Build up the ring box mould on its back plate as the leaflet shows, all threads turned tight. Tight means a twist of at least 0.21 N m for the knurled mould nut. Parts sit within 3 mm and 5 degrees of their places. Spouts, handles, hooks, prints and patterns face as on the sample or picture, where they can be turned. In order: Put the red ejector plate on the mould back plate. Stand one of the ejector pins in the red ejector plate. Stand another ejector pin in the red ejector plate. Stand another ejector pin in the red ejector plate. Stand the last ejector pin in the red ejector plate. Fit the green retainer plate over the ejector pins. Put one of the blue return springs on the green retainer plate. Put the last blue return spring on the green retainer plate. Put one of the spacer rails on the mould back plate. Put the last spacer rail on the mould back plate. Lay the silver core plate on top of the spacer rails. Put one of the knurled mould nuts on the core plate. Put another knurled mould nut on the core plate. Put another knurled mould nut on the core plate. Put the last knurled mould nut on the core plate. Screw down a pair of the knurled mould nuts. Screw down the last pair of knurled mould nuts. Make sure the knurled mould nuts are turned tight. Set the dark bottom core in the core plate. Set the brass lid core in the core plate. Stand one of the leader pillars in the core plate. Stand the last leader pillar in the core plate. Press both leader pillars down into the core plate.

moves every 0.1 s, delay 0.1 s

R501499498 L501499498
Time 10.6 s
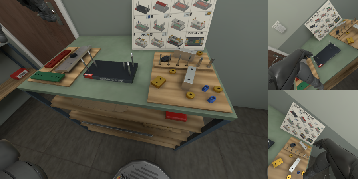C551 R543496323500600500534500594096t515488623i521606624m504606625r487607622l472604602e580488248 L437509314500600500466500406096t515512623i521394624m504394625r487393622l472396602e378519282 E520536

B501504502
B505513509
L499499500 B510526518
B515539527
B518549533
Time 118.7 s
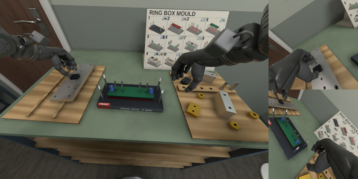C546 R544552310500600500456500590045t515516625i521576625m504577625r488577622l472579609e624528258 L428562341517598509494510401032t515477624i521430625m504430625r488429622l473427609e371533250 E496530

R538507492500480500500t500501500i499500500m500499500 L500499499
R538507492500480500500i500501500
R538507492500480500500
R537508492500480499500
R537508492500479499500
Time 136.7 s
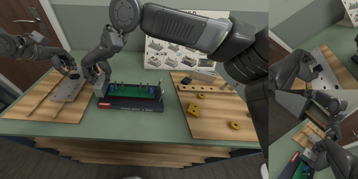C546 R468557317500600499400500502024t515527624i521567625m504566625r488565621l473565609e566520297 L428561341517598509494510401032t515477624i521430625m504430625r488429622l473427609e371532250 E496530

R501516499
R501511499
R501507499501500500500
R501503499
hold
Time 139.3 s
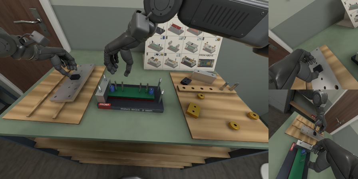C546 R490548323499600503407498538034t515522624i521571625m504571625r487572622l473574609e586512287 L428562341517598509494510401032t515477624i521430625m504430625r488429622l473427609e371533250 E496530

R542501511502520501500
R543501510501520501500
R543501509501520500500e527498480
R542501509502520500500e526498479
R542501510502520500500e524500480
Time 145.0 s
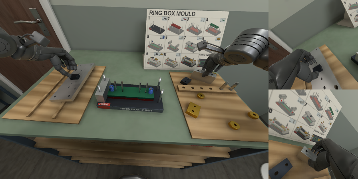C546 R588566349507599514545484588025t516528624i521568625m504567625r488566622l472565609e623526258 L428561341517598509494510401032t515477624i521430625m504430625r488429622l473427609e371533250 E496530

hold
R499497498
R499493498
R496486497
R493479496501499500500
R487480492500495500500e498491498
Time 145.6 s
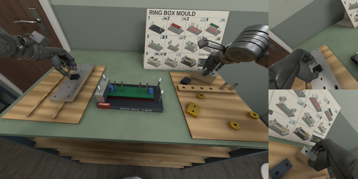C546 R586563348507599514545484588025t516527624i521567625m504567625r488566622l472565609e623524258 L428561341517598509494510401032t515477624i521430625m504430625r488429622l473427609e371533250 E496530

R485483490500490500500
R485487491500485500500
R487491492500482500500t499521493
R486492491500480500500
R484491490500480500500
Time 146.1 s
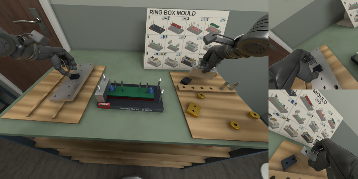C546 R579557344504599515522485596025t516527624i521567625m504567625r488566622l472565609e625525254 L428561341517598509494510401032t515477624i521430625m504430625r488429622l473427609e371532250 E496530

R480490488500479500500
R479490488500480500500
R479491487500480500500e502500495
R479491487500480500500e501498496
R479490487500479500500
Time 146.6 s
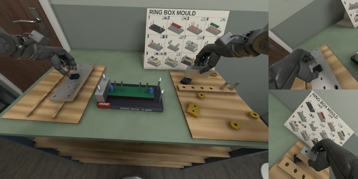C546 R569554339499599515487485598025t516527624i521567625m504567625r488566622l472565609e626526251 L428561341517598509494510401032t515477624i521430625m504430625r488429622l473427609e371532250 E496530

R479489488500480500500
R478490488500480500500
R478491487499480500500
R479491487500479500500
R479491487500479500500
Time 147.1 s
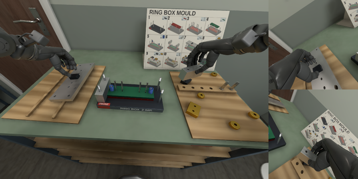C546 R558550333494599513453485587025t516527624i521567625m504567625r488566622l472565609e626526252 L428561341517598509494510401032t515477624i521430625m504430625r488429622l473427609e371533250 E496530

R479490488500480500500
R478490488499480500500
R479491488499480500500e494494509
R478490487500480500500e493492509
R479490488500480500500
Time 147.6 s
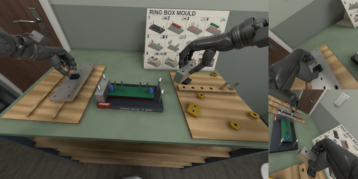C546 R547546327490599510426486566025t516527624i521567625m504567625r488566622l472565609e624524255 L428561341517598509494510401032t515477624i521430625m504430625r488429622l473427609e371533250 E496530

R479490487500480500500
R479491488500480500500
R478490488500479500500
R478491488499479500500
R480491488500480500500
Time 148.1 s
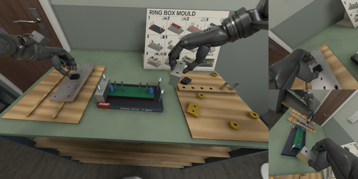C546 R536542322488599506408487536025t516527624i521567625m504567625r488566622l472565609e619522262 L428561341517598509494510401032t515477624i521430625m504430625r488429622l473427609e371533250 E496530

R483492489500480500500e487495516
R486493491500480500500e487495515
R489494494499480501500
R490496495499482500500
R487497493500488500500
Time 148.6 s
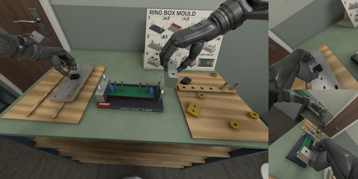C546 R529540318486599500401486503025t516527624i521567625m504567625r488566622l472565609e613521270 L428561341517598509494510401032t515477624i521430625m504430625r488429622l473427609e371533250 E496530

R484498490
R488502491
R495504495
R499504498
hold
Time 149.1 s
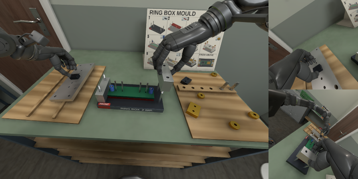C546 R524542315487599500401487498025t516527624i521567625m504567625r488566622l472565609e612521272 L428561341517598509494510401032t515477624i521430625m504430625r488429622l473427609e371533250 E496530

hold
hold
R500499499500501500500
R499500499500502499500
hold
hold
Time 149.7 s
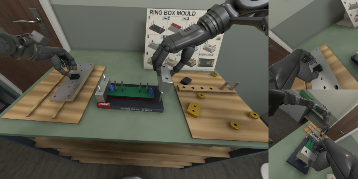C546 R524543315487599500401487500025t516527624i521567625m504567625r488566622l472565609e612521272 L428561341517598509494510401032t515477624i521430625m504430625r488429622l473427609e371533250 E496530

R501499499
R501500499
R501502499t498521493i499488496m501494498
R500502499
R500501498
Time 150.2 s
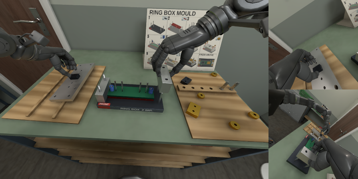C546 R524544315487599500401487500025t515527624i520567625m504567625r488566622l472565609e612521272 L428561341517598509494510401032t515477624i521430625m504430625r488429622l473427609e371533250 E496530

R500501498
hold
hold
hold
hold
R500502499e500498499
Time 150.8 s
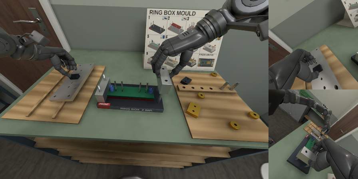C546 R524545315488599500401488500025t515527624i520567625m504567625r488566622l472565609e612521272 L428561341517598509494510401032t515477624i521430625m504430625r488429622l473427609e371533250 E496530

R500506499
R501508499
R501508499
hold
R500501499
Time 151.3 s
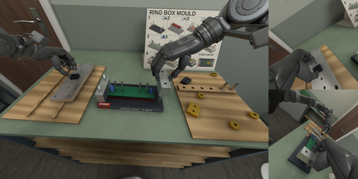C546 R524548315487599501401487500025t515527624i520567625m504567625r488566622l472565609e613522271 L428561341517598509494510401032t515477624i521430625m504430625r488429622l473427609e371533250 E496530

hold
hold
hold
R500497500498501500500
R500494500497501500500
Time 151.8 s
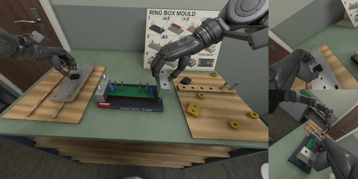C546 R524548315488599500401488501025t515527624i520567625m504567625r488566622l472565609e613522272 L428561341517598509494510401032t515477624i521430625m504430625r488429622l473427609e371533250 E496530

R500494500t500522493m500495499r500497499
hold
R500496498
hold
hold
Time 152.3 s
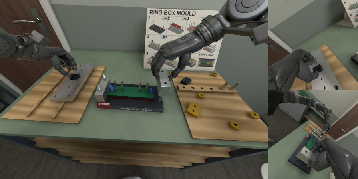C546 R524547315488599498401488501025t515527624i520567625m504567625r488566622l472565609e612522272 L428561341517598509494510401032t515477624i521430625m504430625r488429622l473427609e371533250 E496530

R500501499
R500504499
hold
R501501499
hold
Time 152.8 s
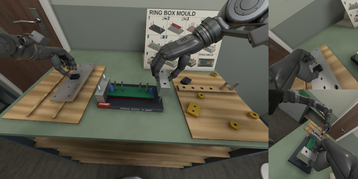C546 R524548315487599498401487501025t515527624i520567625m504567625r488566622l472565609e613522272 L428561341517598509494510401032t515477624i521430625m504430625r488429622l473427609e371533250 E496530

hold
R500498499
R500495499501500500500
hold
hold
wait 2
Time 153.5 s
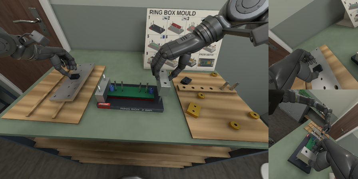C546 R524547315488599499401488501025t515527624i520567625m504567625r488566622l472565609e613522272 L428561341517598509494510401032t515477624i521430625m504430625r488429622l473427609e371533250 E496530

hold
R500501499
R500503499
R500503499
hold
hold
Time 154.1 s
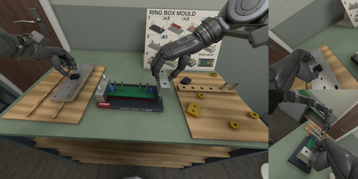C546 R524548315487599499401487501025t515527624i520567625m504567625r488566622l472565609e613523272 L428561341517598509494510401032t515477624i521430625m504430625r488429622l473427609e371533250 E496530

R500498499
R501495498
R500495498501500500500
hold
hold
Rt501522493i500489497m500494498r500497499
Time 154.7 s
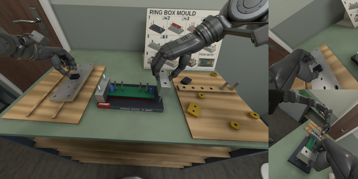C546 R524547315488599500401488501025t515527624i520567625m504567625r488566622l472565609e613522271 L428561341517598509494510401032t515477624i521430625m504430625r488429622l473427609e371532250 E496530

hold
R501499499
R501503499
R501504499
hold
hold
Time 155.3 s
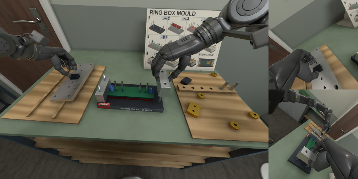C546 R524548315487599500401487501025t515527624i520567625m504567625r487566621l472565609e613523272 L428561341517598509494510401032t515477624i521430625m504430625r488429622l473427609e371533250 E496530

hold
R500498499
R499495499500499499500
Re497493500
R500495499501500500500
hold
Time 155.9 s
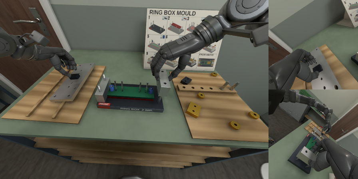C546 R524547315488599500401488501025t515527624i520567625m504567625r487566621l472565609e612521271 L428561341517598509494510401032t515477624i521430625m504430625r488429622l473427609e371532250 E496530

hold
R500498499
R500500499
R500503499
R500504499
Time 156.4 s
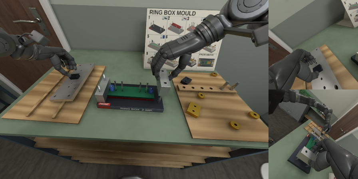C546 R524548315488599500401488501025t515527624i520567625m504567625r487566621l472565609e613521271 L428561341517598509494510401032t515477624i521430625m504430625r488429622l473427609e371532250 E496530

hold
hold
hold
R500498499
R500495500
hold
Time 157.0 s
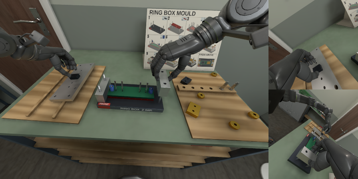C546 R524548315488599500401488501025t515527624i520567625m504567625r487566621l472565609e613521271 L428561341517598509494510401032t515477624i521430625m504430625r488429622l473427609e371533250 E496530

R500495499501500501500
hold
hold
R500498499
R500500499
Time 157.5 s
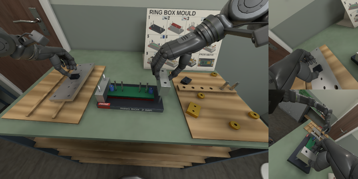C546 R524547315487599501401487501025t515527624i520567625m504567625r487566621l472565609e613521271 L428561341517598509494510401032t515477624i521430625m504430625r488429622l473427609e371532250 E496530

R501503499
R501504499
hold
hold
hold
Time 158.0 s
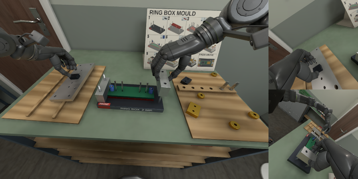C546 R524548315487599501401487501025t515527624i520567625m504567625r487566621l472565609e613522271 L428561341517598509494510401032t515477624i521430625m504430625r488429622l473427609e371533250 E496530

R499498499500500499500
R499495499t501522493m501493497r500498500
R499495499
hold
hold
hold
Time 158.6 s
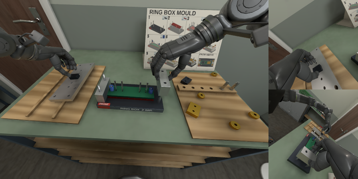C546 R524547315488599501401488501025t515527624i520567625m505567625r487566622l472565609e613521271 L428561341517598509494510401032t515477624i521430625m504430625r488429622l473427609e371532250 E496530

hold
R500501499
R500504499
hold
hold
hold
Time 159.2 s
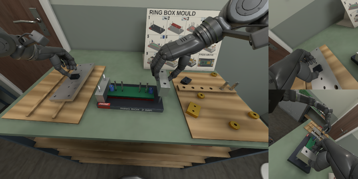C546 R524548315488599501401488501025t515527624i520567625m505567625r487566622l472565609e613522271 L428561341517598509494510401032t515477624i521430625m504430625r488429622l473427609e371533250 E496530

hold
R501501500
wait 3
R501499499
R501497499501500501500
R501496499
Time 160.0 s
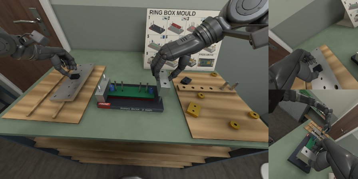C546 R524548315488599501401488501025t515527624i521567625m505567625r487566622l472565609e613522271 L428561341517598509494510401032t515477624i521430625m504430625r488429622l473427609e371533250 E496530

hold
R500497498500500500500
hold
R500498499
hold
R501498499
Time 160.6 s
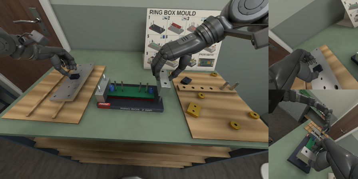C546 R524548315487599502401487501025t515527624i521567625m505567625r487566622l472565609e613522271 L428561341517598509494510401032t515477624i521430625m504430625r488429622l473427609e371532250 E496530

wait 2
R501499499t501522493i500489497r500497499
R501500499
R501501499
R500501499
hold
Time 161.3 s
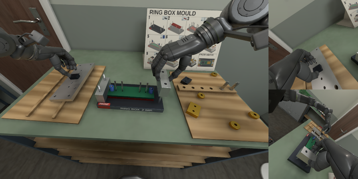C546 R525549315487599502401487501025t515527624i521567625m505567625r487566622l472565609e614523271 L428561341517598509494510401032t515477624i521430625m504430625r488429622l473427609e371533250 E496530

hold
hold
R500507499
R500516499
R501522499e503508500
R501521499e503506499
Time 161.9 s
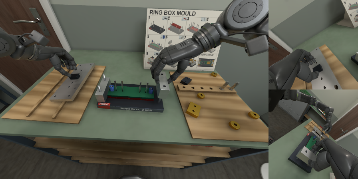C546 R524553315487599502401487501025t515527624i521567625m505567625r487566622l472565609e614525271 L428561341517598509494510401032t515477624i521430625m504430625r488429622l473427609e371532250 E496530

R501520499
R500517499
R500512499
R500507499
hold
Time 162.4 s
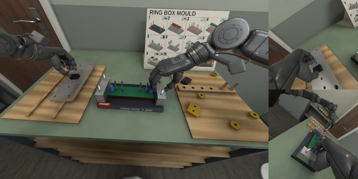C546 R524562315487599502401487501025t516527624i521567625m505566625r487566622l472565609e616528271 L428561341517598509494510401032t515477624i521430625m504430625r488429622l473427609e371533250 E496530

hold
R500501499
hold
hold
R501502499t500511497i500495499m500497499r500499500 L500505499
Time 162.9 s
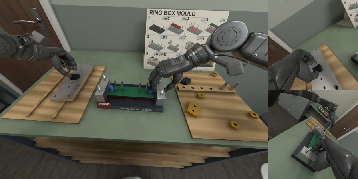C546 R524563315487599502401487501024t516527624i521567625m505566625r487566622l472565609e616528271 L428561341517598509494510401032t515477624i521430625m504430625r488429622l473427609e371533250 E496530

R502502499t500499500i500499500m500499500r500499500 L500511499
R503502499i500501500m500501500r500501500l500501500 L500513499
Rt500498500i500501500m500502500r500502500l500502500 L500511500
R503502498t500498500i500502500m500503500r500502500l500503500 L500509500
Rr500502500 L501506499
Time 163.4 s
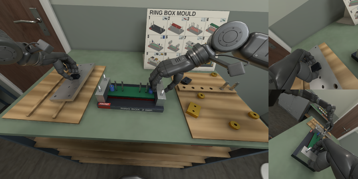C546 R525563315486599502401486501029t516525624i521570625m504568624r487569622l472567609e616529270 L428567341517598509494510401032t515477624i521430625m504430625r488429622l473427609e370535250 E496530

L501503499
Rm501501500r500500499l500501500
Ri500499499
R501499499
R501488498
R500476498i499498500r500499500
